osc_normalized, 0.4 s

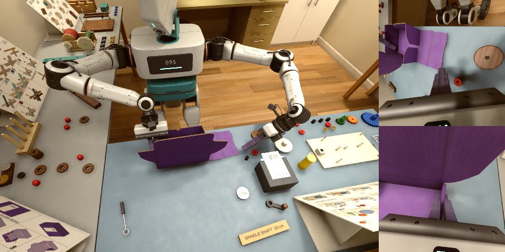R 507 -109 37, 50 1 -87, 3 -100 0, 9. L 509 292 40, 1 -59 -81, -36 75 -55, 0. Base. Camera 879 -29 771, -58 10 -81, 15 99 1

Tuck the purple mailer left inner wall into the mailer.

[-0.001, -0.016, -0.028, 0.111, 0.007, 0.000, 1.00, -0.005, 0.011, -0.081, 0.012, 0.005, -0.001, 1.00, 0.000, 0.000, 0.000]
